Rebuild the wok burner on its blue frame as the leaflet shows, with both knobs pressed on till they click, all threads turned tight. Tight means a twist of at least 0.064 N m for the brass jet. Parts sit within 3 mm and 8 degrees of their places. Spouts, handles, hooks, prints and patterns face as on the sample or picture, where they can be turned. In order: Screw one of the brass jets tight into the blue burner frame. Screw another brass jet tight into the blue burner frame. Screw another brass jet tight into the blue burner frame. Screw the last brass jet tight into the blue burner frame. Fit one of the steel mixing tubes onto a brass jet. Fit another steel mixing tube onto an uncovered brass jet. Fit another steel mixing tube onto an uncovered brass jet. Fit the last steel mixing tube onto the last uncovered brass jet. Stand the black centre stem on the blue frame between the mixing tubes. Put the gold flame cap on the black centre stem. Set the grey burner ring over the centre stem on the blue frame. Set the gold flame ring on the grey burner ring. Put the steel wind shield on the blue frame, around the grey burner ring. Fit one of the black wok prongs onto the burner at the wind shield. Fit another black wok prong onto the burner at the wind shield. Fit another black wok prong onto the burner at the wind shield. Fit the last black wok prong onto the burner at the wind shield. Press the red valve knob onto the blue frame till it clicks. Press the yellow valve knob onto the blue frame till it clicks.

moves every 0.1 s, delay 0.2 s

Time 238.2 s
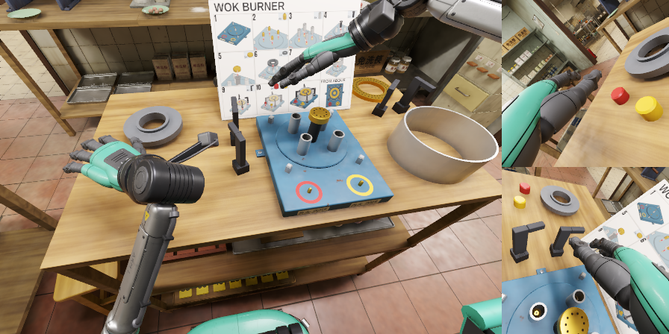C551 R530565354488598484419500559030t569588587i532628611m506639617r480624615l455607598e608526285 L440585312466593517578538450030t569412587i532372611m506363616r479371612l455393598e449602229 E490542

R449494512482534509500m500492502 L476483553501491462500t498499500i500502501m500504502r500502501l500501501e501465559
R450494511482535509500m500511491r500497502 L476484553501490462500t496497499i499504502m500506503r501506503l501502501e505461554
R450494511483535509500t498501499i499495502m500505495r501493503l501497501 L477486553501490462500i499505502m500507503r501507503l501504501e496457549
R450495511482535509500i499494502m500495502r501492503l501496501 L477487553501490462500t496497498i499504501m500506502r501505502e480456542
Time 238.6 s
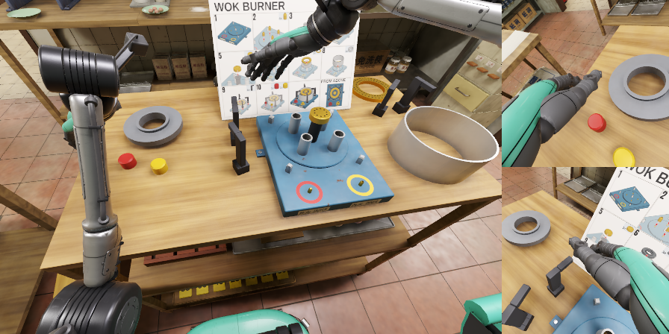C551 R508563359465589470454512588018t569588587i530616617m506627625r481617618l457600602e598522293 L432579333515597516592492461019t568412587i531380616m506375624r480379616l456398601e449591256 E490542

R449494511482534510500t497502499i499495502m500490505 L477487552501490463500t503502501i500500499m500496498r500499500l499500500e467456535
R449495510482534509500t502499501i501504498r499506498l499502499 L477488551501490463500t504503501i500499499l500499500e461456528
R449495509482534509500l499503499 L480493542501491467500e464463518
R449494509482535509500 L486501529501492474500e472476508
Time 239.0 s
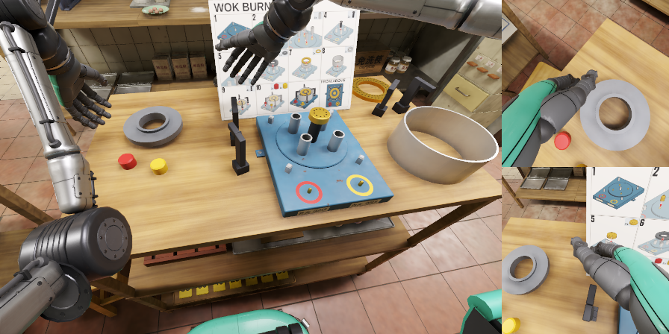C551 R487560363440575472496532595014t566589586i529611619m506626623r482609621l458596603e584517300 L424573355560577522579446472011t565409586i530385617m506382626r481385619l457402602e442573273 E490542

R449496508482535509500 L492506515500494484500e483490502
R449499508482535509500 L496505506500497493500
R454510507482534509500
R463526505482534509500
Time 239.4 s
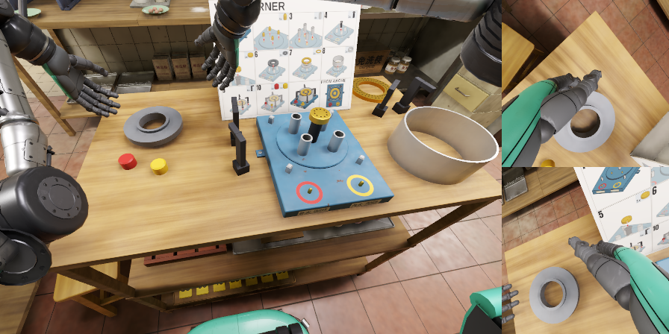C551 R465557368421561488532556576017t569588587i530616617m506624624r481617619l457599602e565513305 L420572368582549529556420478017t568412586i530384617m506377624r481383619l458401603e431562278 E490542

R476535502484530508500
R489533500488524507500
R498521499493515504500
R501510499497507502500
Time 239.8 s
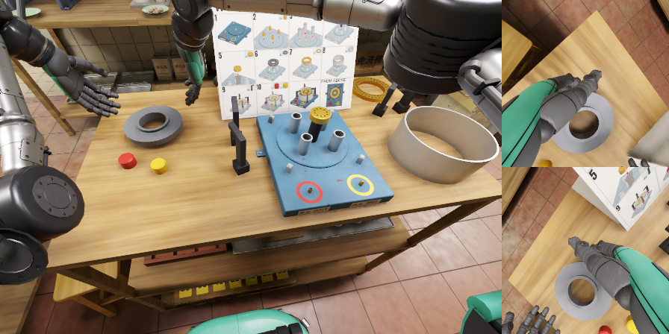C551 R449565370415551512551576540017t569588587i530616617m506624624r481617619l457599602e547517305 L419572368582548530555419479017t569412587i530384617m506377624r481383619l458401603e430562278 E490542

hold
hold
hold
R498507497 L498508496e496508495
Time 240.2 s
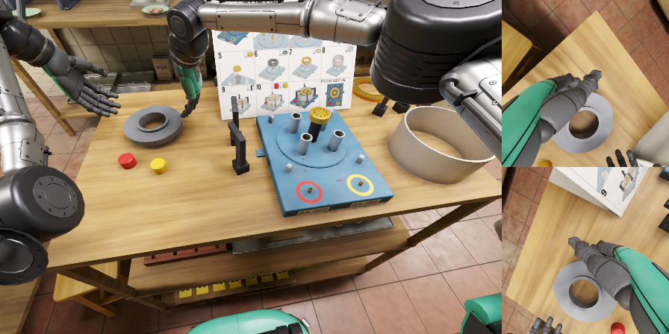C551 R449571371415548521552581527017t569588587i530616617m506624624r481617619l457599602e545519306 L419572368582548530555419479017t569412587i530384617m506377624r481383619l458401603e430562278 E490542

R496516495 L497517493e493515490
R495523495 L498524494e491518487
R496523497 L499524498500499499500e491515488
R499523498 L501524499e492512489
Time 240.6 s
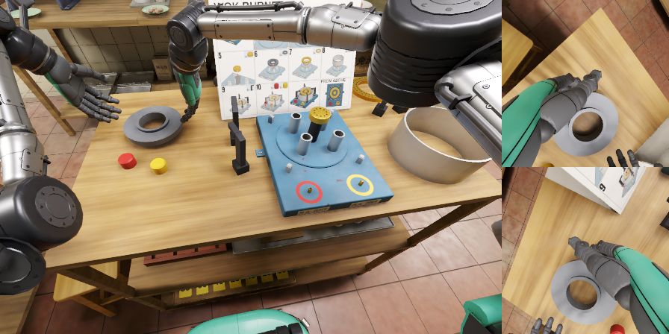C551 R448575370415548521552581528017t569588587i530616617m506624624r481617619l457599602e544520306 L418577366582548530555419479017t569412587i530384617m506377624r481383619l458401603e429565276 E490542

R499519500 L502521500e492510491
R495512500 L506512500e495507493
R491505499 L509505500e498506496
R488500498 L511500500e500504497
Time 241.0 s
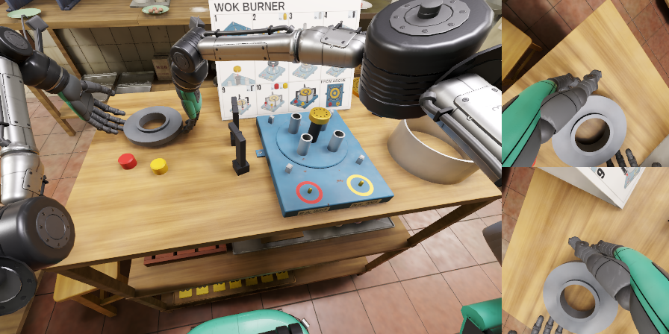C551 R447583369415548520552581528017t569588587i530616617m506624624r481617619l457599602e543524306 L419585366582548531555419479017t569412587i530384617m506377624r481383619l458401603e426570272 E490542

R488500499 L512500500e500503497
R486500499 L514501501r499503501e501503497
R486501499500500503500m499498501r500496501 L514501502500501497500e501503498
R492499500500500510500m499495503r501493503 L508499501501501490500r498509504e496501498
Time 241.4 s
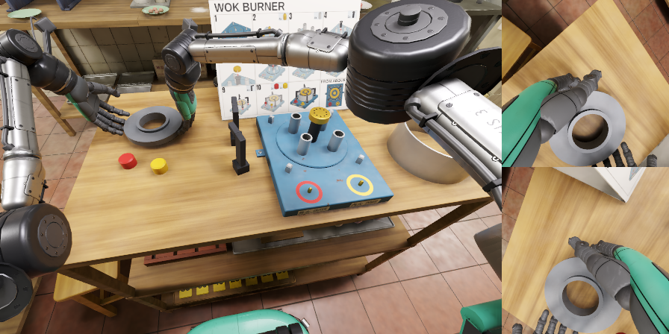C551 R443584369416549521554580528018t569588587i530616617m506627622r480621617l457599602e539526306 L422586367581549531556420479018t569412587i530384617m506374623r482378616l458401603e424572271 E490542

R500497500499500518500m499493504r501490504 L500497501501501482500m500506503r498512506e490497498
R504495500499500523500m499491505r501488506 L495496502501501477500m500509504r498515507e487494499
R505492500499499524500m499490505r501486507e538509505 L496494501501500477500m500510505r498517508e490494501
R502483498500499518500m498489505r501485507 L502485500501500483500m500511505r498519508
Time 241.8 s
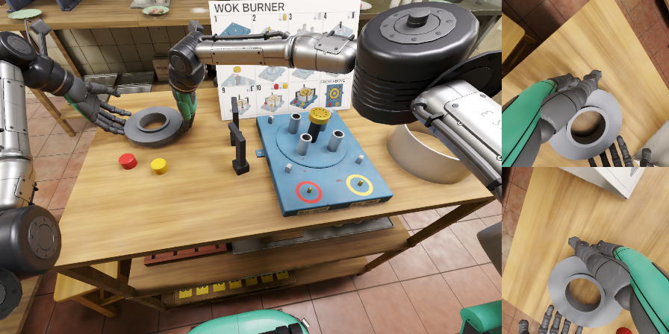C551 R444583370411541521545585526019t569588587i530616617m507630621r481624614l457599602e542526306 L422584366586540531547414478020t569412587i530384617m506370621r482374613l458401603e422571270 E490542

R502472496m498488506r501484507 L510474498m500511506r499520508
R513462490501499506500m498488506r501484507 L525463492502500495500m500512506r500521509e503504498
R528459485500498504500m498489505r502485506 L537460486501499497500r502517507e502510493
R537459482r502489505 L546461483m500509503e503512492
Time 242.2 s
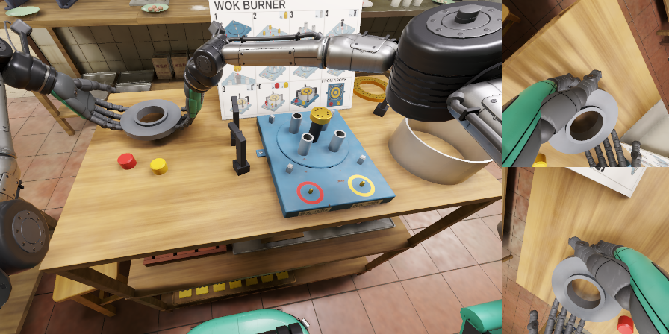C551 R448576368406526520531591526017t569588587i530616617m506625623r480618617l457599602e554526306 L421578365591526532533408478018t569412587i530384617m505375624r478384618l457401602e419569269 E490542

R538459482 L548461483501499497500i500500501r502509503e503508495
R539461483r501494503 L548462483r503506503e504506497
R539462483501498503500m500491503r501496502 L547463483m501505503r502503501e502501500
R542465484r501497501 L550466484501500498500r502501501e502499502
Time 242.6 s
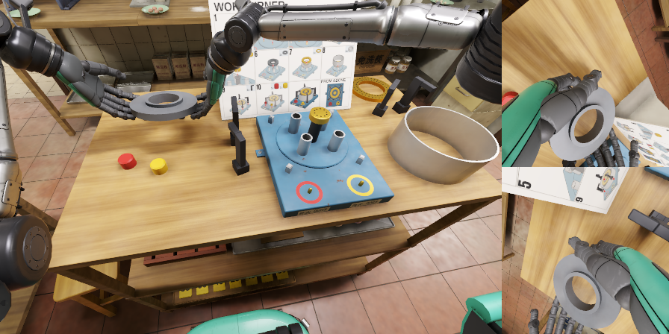C551 R463563363405525519530592526017t569588587i530616617m504624624r481611621l457599602e570518304 L437564360591525534533408479017t569412587i531382616m505378625r480392621l457401603e419573267 E490542

R545468486501498502500m501491503r501498501 L553470486i499503501m500505503r502500500e500496503
R549475489 L557476489500500498500i498503501r502499500e507497506
R551481491500498502500m501491504r501499500 L559482491500500498500i498503501m500507502r502499500e509496508
R552487494m501491504r502499500 L560487494i498503502r502500500e510495508
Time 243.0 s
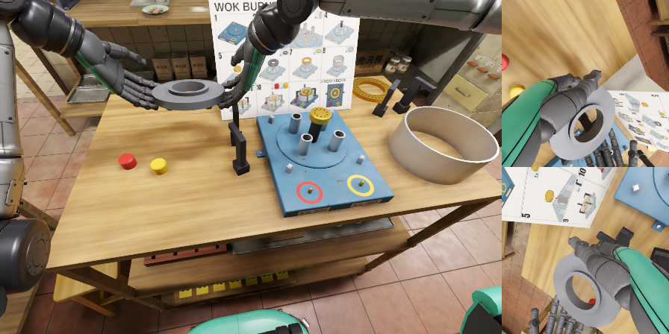C551 R482552358405525518529592526016t569588587i530616617m504624624r481613621l457599602e588515297 L456553355590524535533408479018t569412587i531382616m506376624r481389621l457401603e419573267 E490542

R553490496501498502500m501491504r502499500 L560491495501500499500i497504502r502500500e507492508
R553493497r501499500 L560494496m499506503e506489510
R553495496501498502500r501500500 L560495496r502500500e508488512
R553495497501498502500i499500501 L560495496501500498500i497505502e510485514
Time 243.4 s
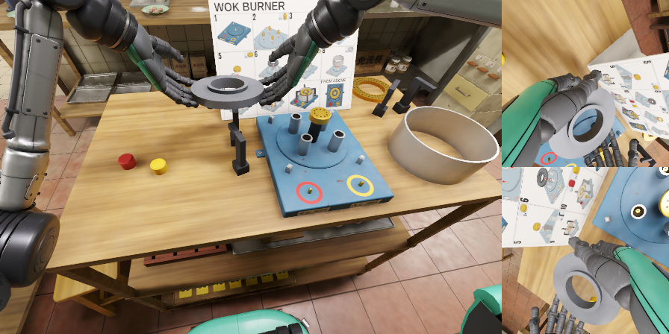C551 R504549356404525516528592526017t569588587i531616617m505625623r481614619l457599602e604517287 L479551354590524536533408479018t569412587i531382616m506376624r481385619l457401602e422571269 E490542

R553495497501498501500r501500500 L561495497501499498500e518487514
R553495497501498501500i499499501m501489505 L561495496i497506503r502501501l500501500e527489514
R553495496r501500500 L560494496m500507503
R552495497501498502500m501488505 L559494496501500498500i496506503r501501501
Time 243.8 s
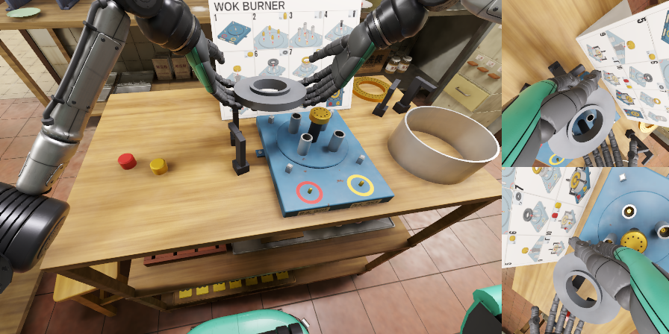C551 R526549356404525515528592527018t569588587i530617617m505625623r481615619l457599602e615522275 L501551354589524538533408480018t569412587i531383616m505376624r481384619l457400602e425566274 E490542

R548495497 L557494496m500507503
R538495497i499498501m501487506r500500501 L547495496500500499500m500507503e525487510
R526495497 L535494497e514484509
R511495497m500486506 L520494498i497506503l501502501e506488506
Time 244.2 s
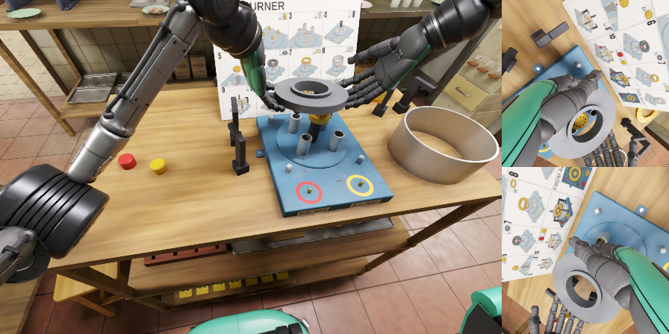C551 R548549356404524514528592528018t569588587i530617617m506626623r481616618l457599602e621526265 L523551353589524539533408480018t569412587i530383617m505376624r481383619l457401602e438563279 E490542

Ri499497500
R495495498m500485506 Li496506503m501507503
Lr501502500
Ri499498501m501485506r500498500 Li496506503
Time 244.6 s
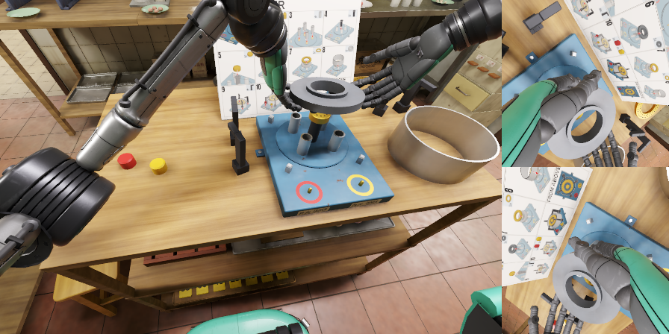C551 R554549355404525514528592528017t569588587i530616617m505625623r481617619l457599602e623527262 L529551353589525539534408481017t569412587i530384617m505377624r481383619l457401602e441558281 E490542

hold
R495498495504498502500 L504498494504501498500m501506503
R496505489509498502500 L505505489509500498500l501503501
R496513486511499502500m501485506 L505513487511501499500
R496520489508500502500i500499502r501500500 L505518489508501499500i497507502r500501501
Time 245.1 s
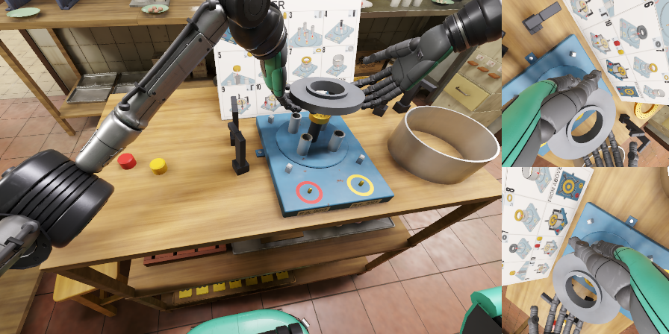C551 R554549355404524514527591530017t569588587i530616617m505625624r481616619l457599602e623527261 L529552352589524540534409478017t569412587i530383617m505376624r481384618l457401602e441559281 E490542

R495521494 L504520494505501498500i497507502m501506502l501502502
R495521497502499502500 L505519497
R495514498 L504512499m502505502r500501501
Rm501485505r500501500 L504503498l502503502
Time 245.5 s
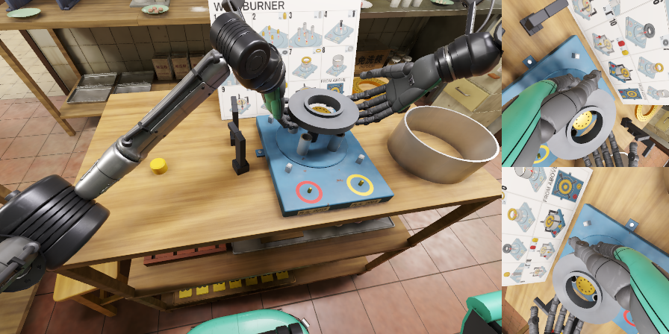C551 R554559352404523516527588538017t569588587i530616618m505624624r481616619l457599602e626530255 L529561350588521542535411470016t569412587i530385617m505377624r481384619l456401602e437567277 E490542

Ri499498500 Li497505503
Ll502504501
Lm502504502l503504501
Ri499499500m502487505 Li497505502
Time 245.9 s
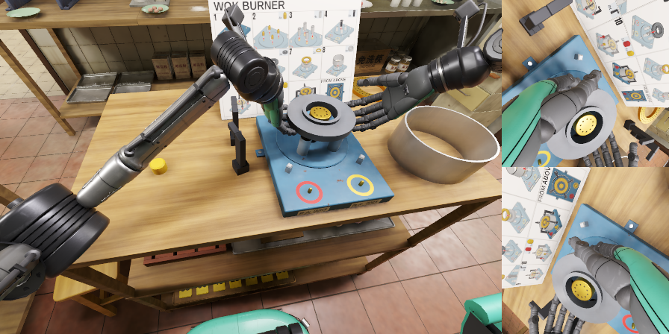C551 R555562352404522516527588538016t569588587i530615618m505623624r481617618l457599602e626531254 L529564350588521542535411470016t569412587i530385617m505377624r481383619l456400603e436569275 E490542

Lr501501500
Lm502504501
R495496498i499499500m502488505 Lr501501500l502504501
R494498499 L504497499
R494501499 L504500499i497505502
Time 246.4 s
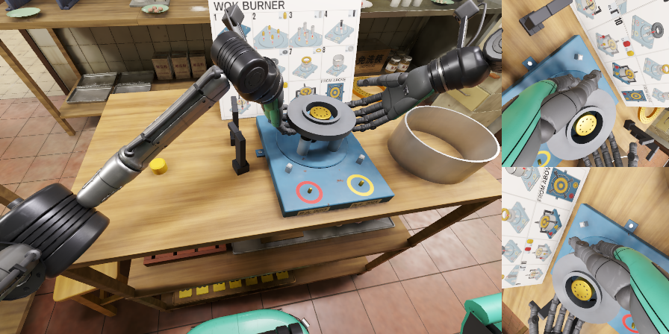C551 R554562352404522516527588538016t569588587i530616617m505623624r481617618l457599602e626531254 L529564350588521542535411470017t569412587i530384617m506377624r481384619l457401602e436569275 E490542

R494503499i499499501 L503503499m501503502r500501500l501503502
R495505499 L504503499i496505502m501503502e499501499
R495505498 L504503499m501503502
R495504498i499499501 L504502499
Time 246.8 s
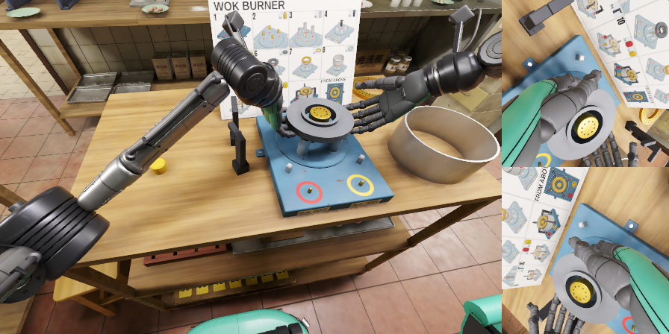C551 R554564352404522516527588538017t569588587i530616617m505624624r481617618l457599602e626531255 L529567350588521542535411470017t569412587i530384617m506376624r481384618l457401602e436570274 E490542

R495501498 Lr500500501
hold
Rm501488505 L504497499
hold
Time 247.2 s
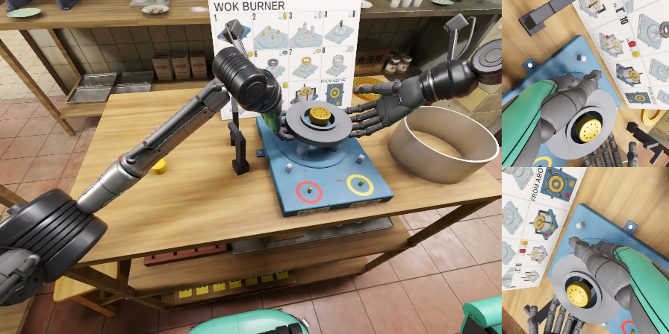C551 R554567352404522516527588539016t569588587i530616617m507623624r481617618l457599602e626531255 L529569350589520542535412469017t569412587i530385617m506377625r481384619l457401602e436571274 E490542

Rm500489504 Lm500502501
R496497499i501510495m500502500r498510495l498508496 L503497499i498493497m500490495r498489494l500494497
R499499500i501511494m500505498 L501499499i498491496m500487493r498487493l499492496
R503500500i501509495m500506498r499507496 L497501500i498490496m500488493r499491495l499492496
R508501501i501502498m500505498 L491502501i499494497m500496497r500499499l499496498
R514500502i500499500m499506496 L485501500i502498499m499500500l499499499
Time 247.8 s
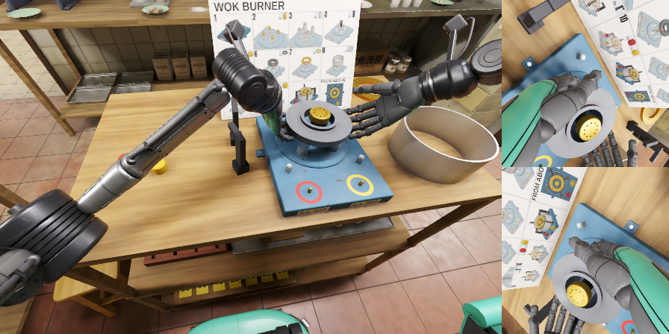C551 R554567353404522516526588539023t569588587i531626612m507627623r479626614l455606599e626531255 L529569350589520541534411469026t569412587i529377614m506366619r479372613l456395599e436571274 E490542

R519500502m499504497 L481500499i503501500
R518496501 L482496498
R511491500 L489490498
R505485500m500501499 L496485497m500501500
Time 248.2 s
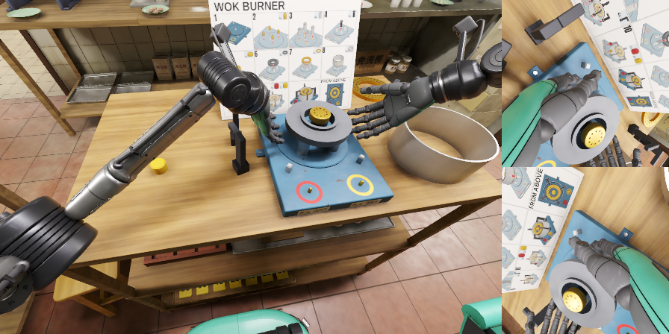C551 R560567353403521515525589539026t569588587i531626612m506633619r480627613l455607598e626531254 L523570350589519541533411469028t569412587i531374612m505365618r480373613l455393598e432573272 E490542

R501481500 L500482494
R500475501 L503479484e498493504
R499470500 L505478472e497495502
R500469500 L507476463e498497501
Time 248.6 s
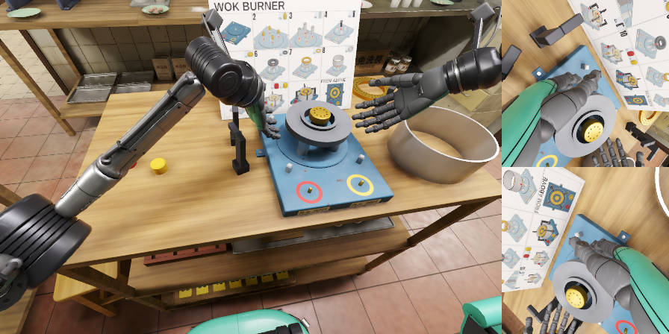C551 R562561353403521515525589539027t569588587i531626612m506634618r480627613l455607598e626531253 L522564348589519541533411469027t569412587i531374612m505366618r480373613l455393598e430572272 E490542

R500475499 L507476460e501498502
R500483500 L508476460e504497503
L508477461e506496504
L507479467e507495505
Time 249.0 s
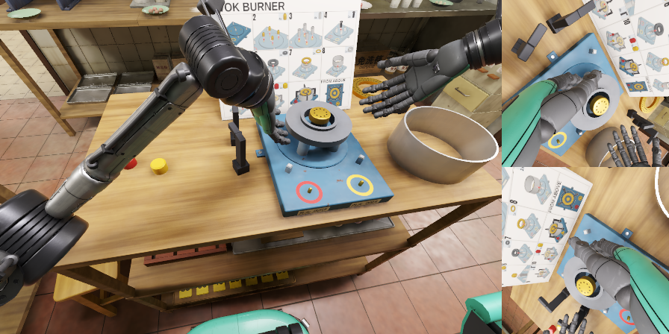C551 R562551353403521516525589539027t569588587i531626612m506635618r480627613l455607598e626530254 L524555333589519542533411469027t569412587i531374612m505366618r480373613l455393598e429570273 E490542

L505484474e509498503
L503490484e509502501
hold
hold
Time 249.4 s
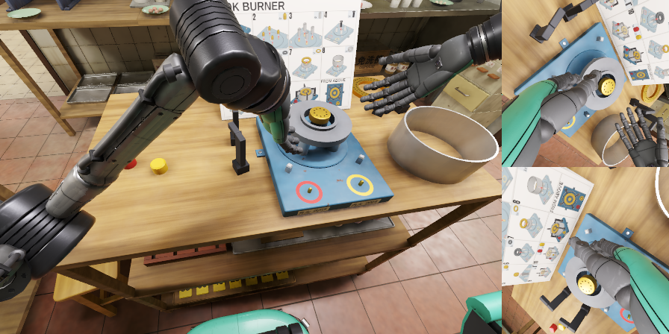C551 R562550354403521515525589539027t569588587i531626612m506635618r480627613l455607598e626530255 L527547321589519541534411469027t569412587i531374612m505366618r480373613l455393598e432569275 E490542

hold
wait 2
B500498500
B500493500
B500487500
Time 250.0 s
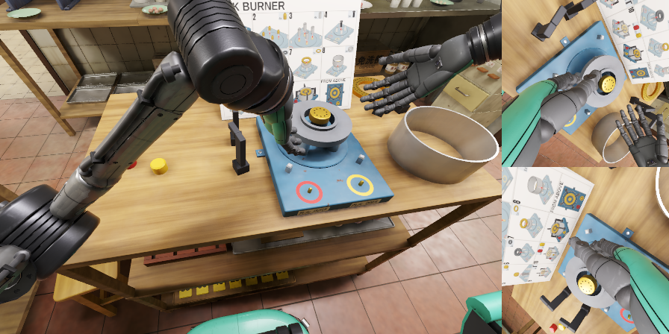C551 R562550353403521515525589539027t569588587i531626612m506635618r480627613l455607598e626530254 L527547320589519541533411469027t569412587i531374612m505366618r480373613l455393598e433569275 E490542

R502500500 L502500500 B500482500
B500477500
B500472500
B500467500
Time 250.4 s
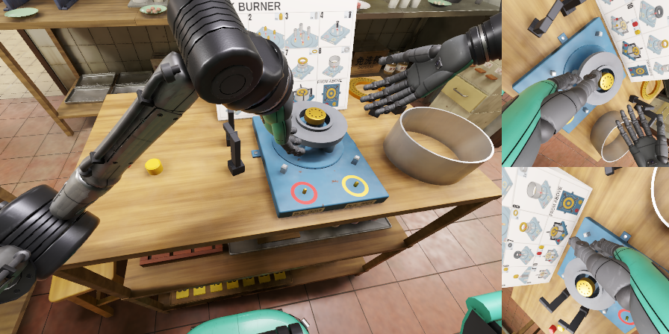C551 R562549354403521515525588539027t569588587i531626612m506635618r480627613l455607598e626530254 L527546320589519541533411469027t569412587i531374612m505366618r480373613l455393598e434569275 E490542

B500463500
B500459500
B500455501
B500451501
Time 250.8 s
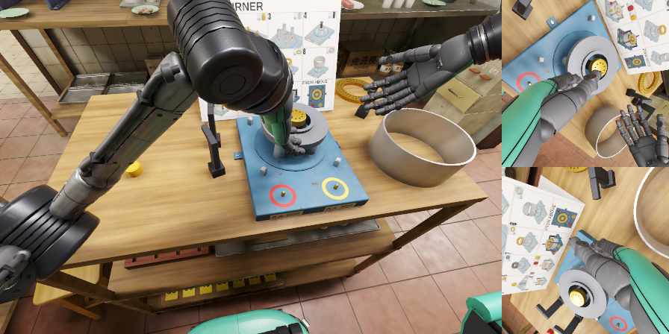C551 R562549353403521515525588539027t569588587i531626612m506635618r480627613l455607598e627530254 L527546320589519541533411469027t569412587i531374612m505366618r480373613l455393598e434569275 E490542

B499448500
B499445500
B500442500
B500440500
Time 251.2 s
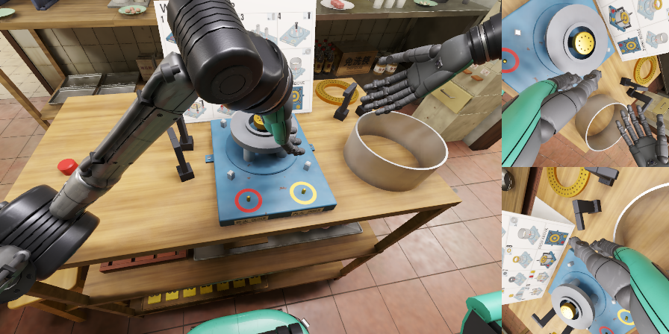C551 R562549353403521515525588539027t569588587i531626612m506635618r480627613l455607598e626530254 L527547320589519541533411469027t569412587i531374612m505366618r480373613l455393598e434569275 E490542

B500439500
B500438501
B500436501
B499436500
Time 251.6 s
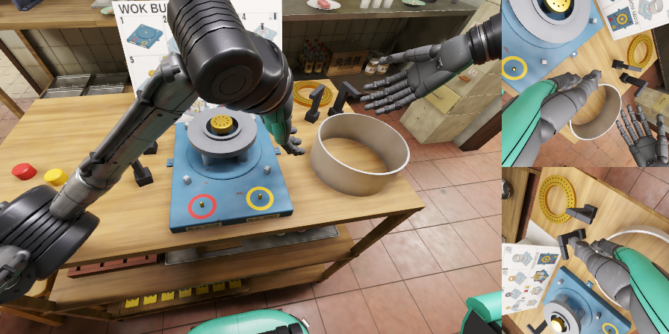C551 R562549353403521515525589539027t569588587i531626612m506635618r480627613l455607598e629530255 L527547320589519541533411469027t569412587i531374612m505366618r480373613l455393598e436569275 E490542

B499436500
B500437500
B500437500
B500439500
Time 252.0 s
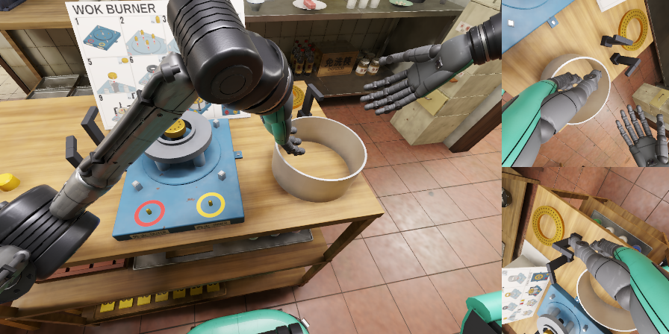C551 R562550353403521515525589539027t569588587i531626612m506635618r480627613l455607598e626530254 L527547320589519541533411469027t569412587i531374612m505366618r480373613l455393598e433569275 E490542

B500441501
B500444501
B500446500
B500449500
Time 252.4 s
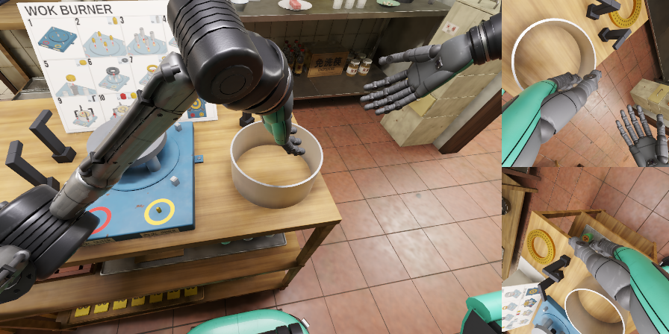C551 R562550353403521515525589539027t569588587i531626612m506635618r480627613l455607598e626530254 L527547320589519541533411469027t569412587i531374612m505366618r480373613l455393598e433569275 E490542

B500453500
B500457500
B500460500
B500464500
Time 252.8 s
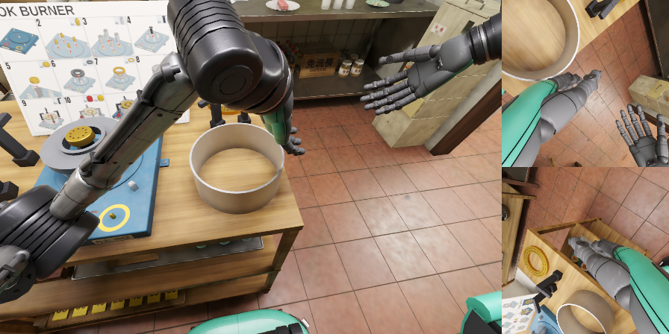C551 R562550353403521515525589539027t569588587i531626612m506635618r480627613l455607598e626530254 L527547320589519541533411469027t569412587i531374612m505366618r480373613l455393598e433569275 E490542

B499469500
B500475500
B500480500
B500485500
